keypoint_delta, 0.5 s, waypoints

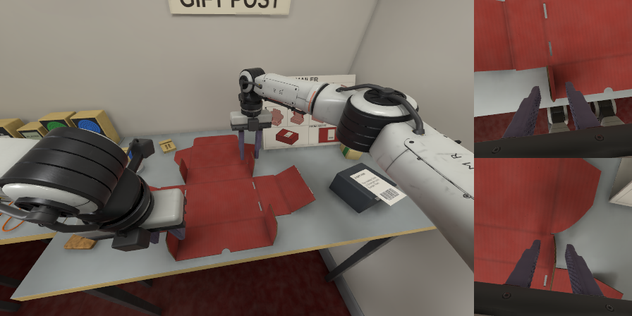R 46 378 464, 1 100 -7, 99 0 15, 44. L -150 351 156, -3 97 22, 99 0 15, 44. Base. Head -9 40. Camera 431, 0 64 76, 100 0 0

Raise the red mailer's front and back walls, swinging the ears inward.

R500500500507500501493500499 L501505496493502496507502498 B500500500
